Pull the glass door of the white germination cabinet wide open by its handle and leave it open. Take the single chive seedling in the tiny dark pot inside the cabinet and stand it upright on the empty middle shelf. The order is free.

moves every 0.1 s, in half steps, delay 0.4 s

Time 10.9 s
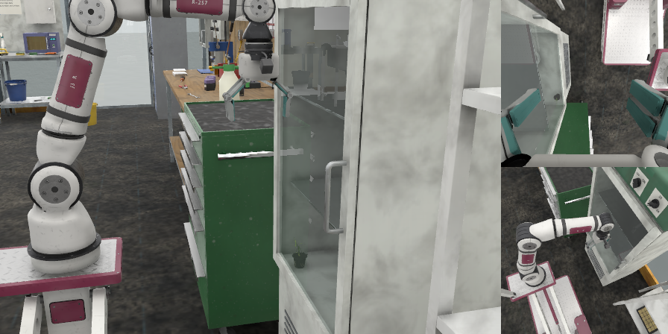C517 R505558544500600500402500478120e418499539

R498498499
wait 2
Re500490497
Re501482493
R500498497e501478493
Re502476491
Re500472490
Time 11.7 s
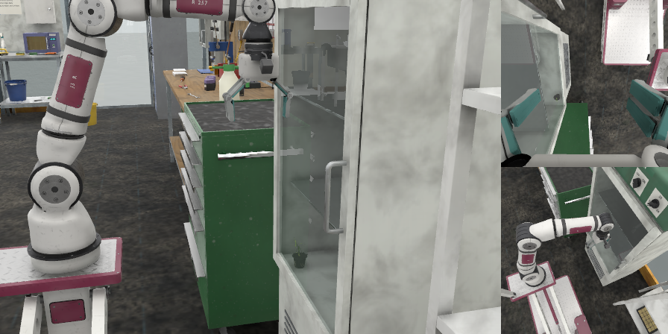C517 R505558544500600500402500478120e418499539

Re502470488
Re503466487
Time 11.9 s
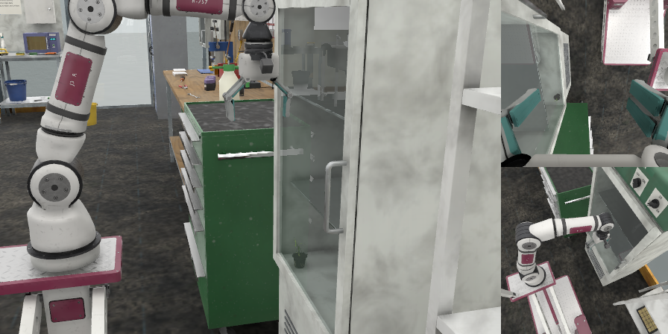C517 R506558544500600500402500478120e418497538

Re504464485
Re507462485
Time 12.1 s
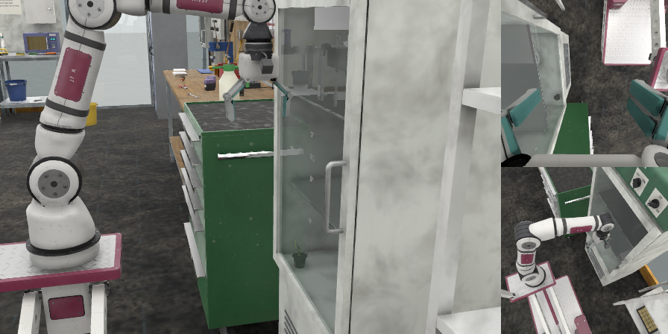C517 R506558544500600500402500478120e418494537

Re507462485
R500498500e508462483
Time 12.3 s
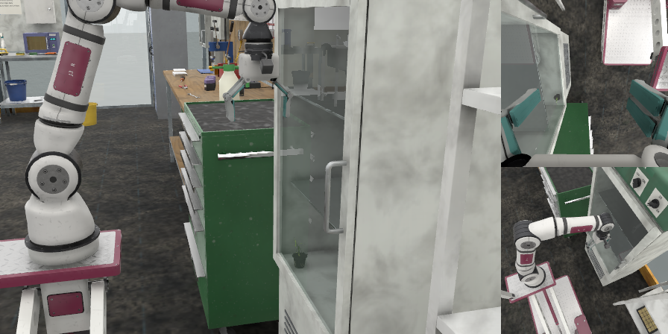C517 R506558544500600500402500478120e418491536

Re511462483
Re511462483
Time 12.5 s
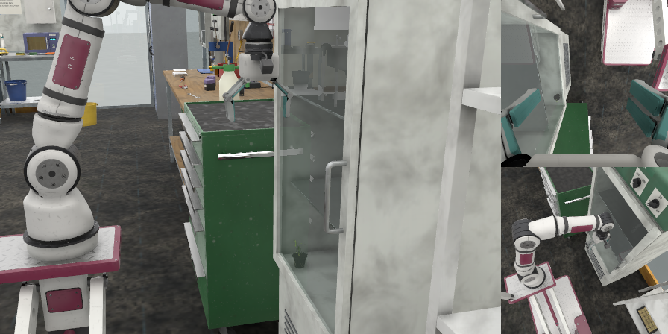C517 R506558544500600500402500478120e419487534

Re511462483
Re512462482
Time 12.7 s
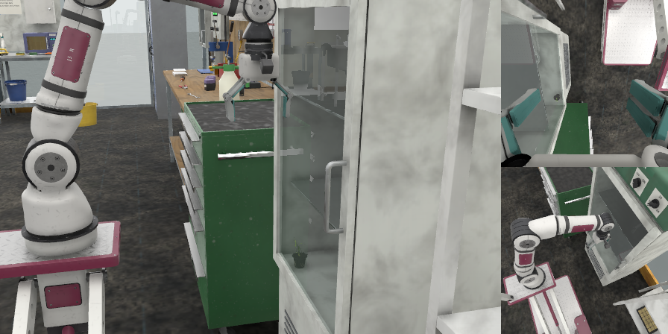C517 R506558544500600500402500478120e419483533

Re515462481
R500496497e515462481
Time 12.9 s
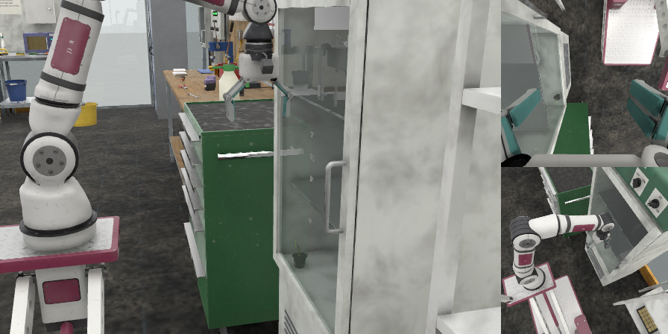C517 R506558544500600500402500478120e420479531

Re516464480
Re518464481
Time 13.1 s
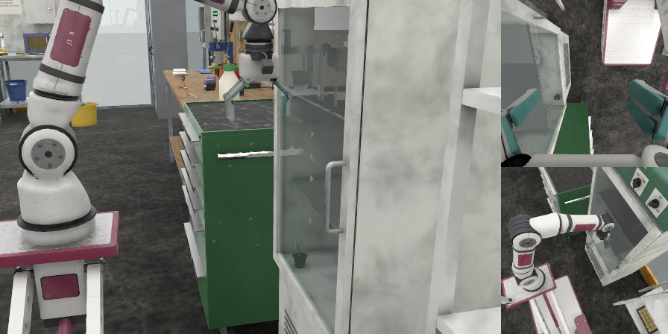C517 R506558544500600500402500478120e422475529

Re519464479
Re518468481
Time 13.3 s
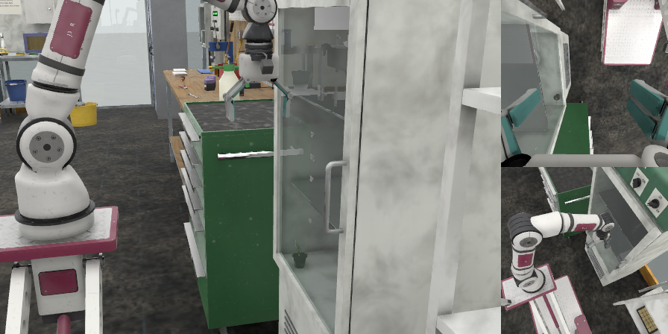C517 R506558544500600500402500478120e423470527

R498496499e514474486
Re512482489
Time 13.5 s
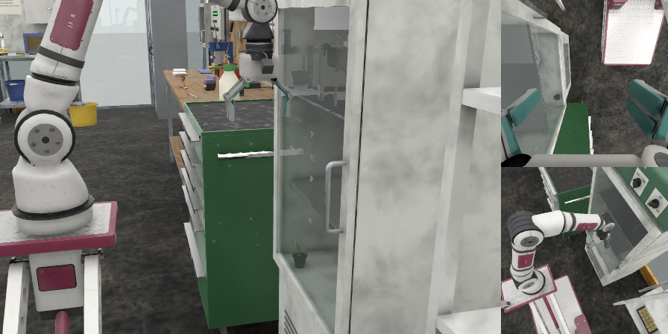C517 R506558544500600500402500478120e425466525

R500496497e508486491
Re506490492
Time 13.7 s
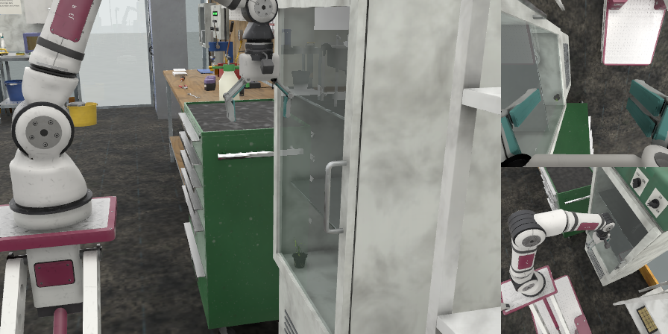C517 R506558544500600500402500478120e427463523

hold
hold
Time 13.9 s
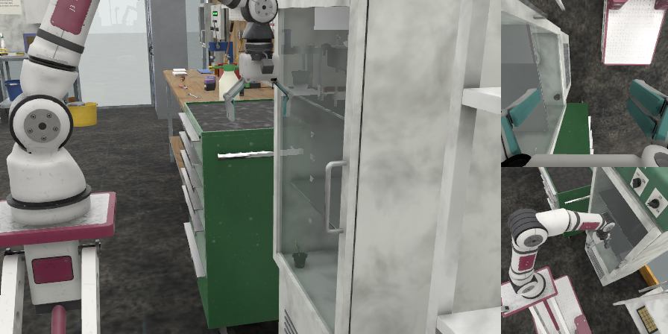C517 R506558544500600500402500478120e429460521

hold
hold
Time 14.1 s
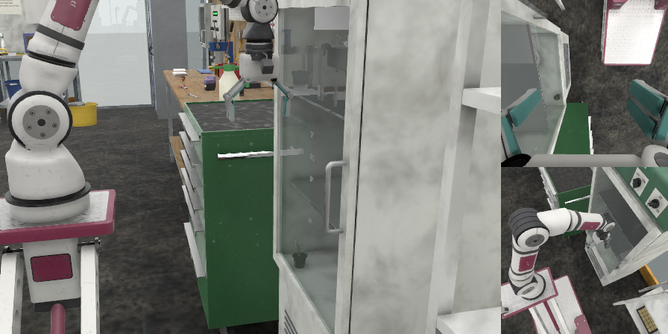C517 R506558544500600500402500478120e430458520

R505512481498492499497
R515530463494482498490
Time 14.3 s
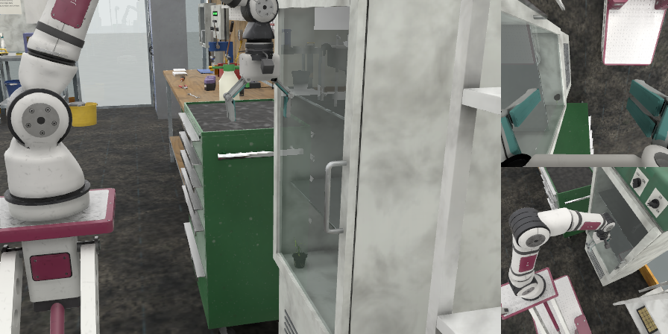C517 R506558544500600500402500478120e431458519

R521546448491474498500
R523556439491468495494
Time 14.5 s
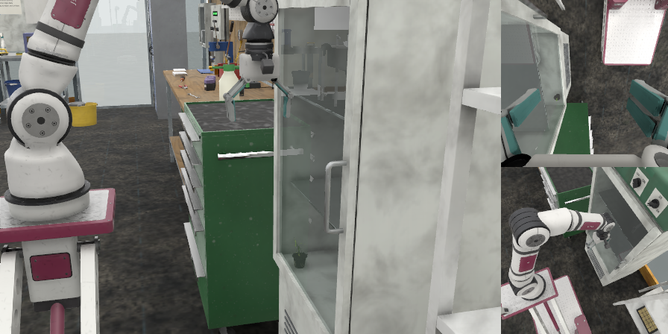C517 R506558544500600500402500478120e431458519

R524558435491466492500
R527558435489466491493
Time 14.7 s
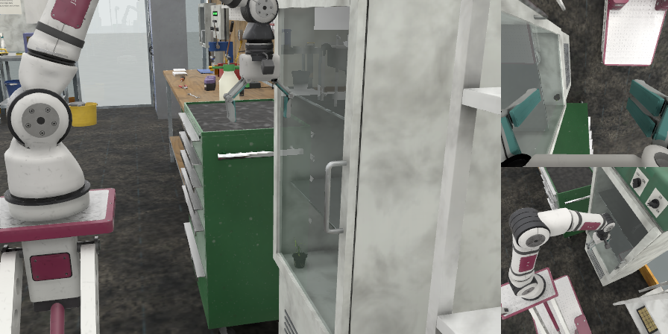C517 R506560543501600500403501476120e431458519

R526554439489468488500
R525552440489468486491
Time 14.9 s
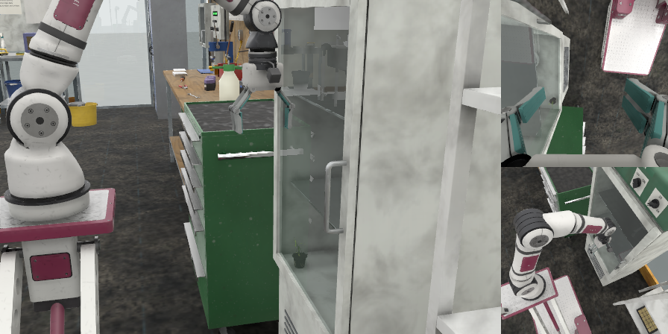C517 R509565537501600496406500467110e434459519

R524548442489468486500
R523544446490470484491
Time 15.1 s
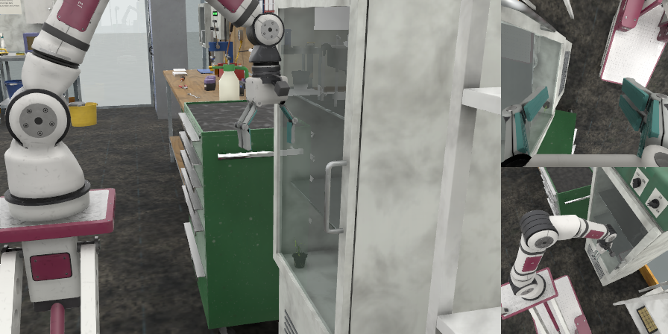C517 R511572530505600493411501455103e438461518

R523538452491472480500
R521534458492472478490
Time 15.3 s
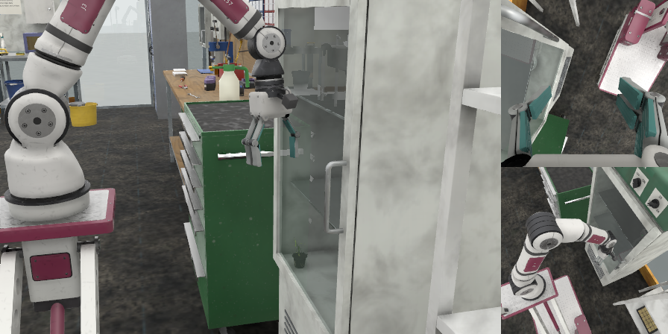C517 R515578524509599490417502444096e441462518

R519526464490474477500
R518520468489476476489
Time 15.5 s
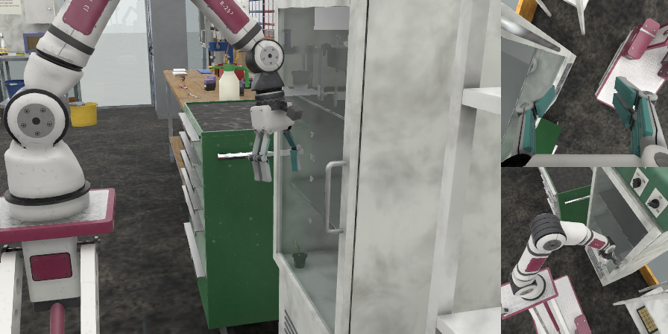C517 R517584518516598488425504434087e444464517

R515512481490476474500
R514506489490478471488
